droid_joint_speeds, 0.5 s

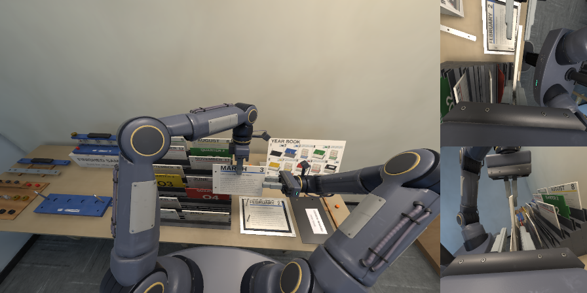R joints 30 37 0 110 55 89 48, 387 -158 1072, 0 100 0, 94 0 -34, 28. L joints -26 46 18 71 -13 93 -42, 406 -53 1118, -34 0 -94, -94 1 34, 5. Torso joints 577. Base. Camera 55 3 1594, 71 4 -70, 5 -100 0

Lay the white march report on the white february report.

[-0.06, 0.01, 0.04, 0.06, 0.07, -0.09, -0.02, 0.75, 0.00, 0.00, 0.00, 0.00, 0.00, 0.00, 0.00, 1.00, 0.000, 0.000, 0.000, 0.000]
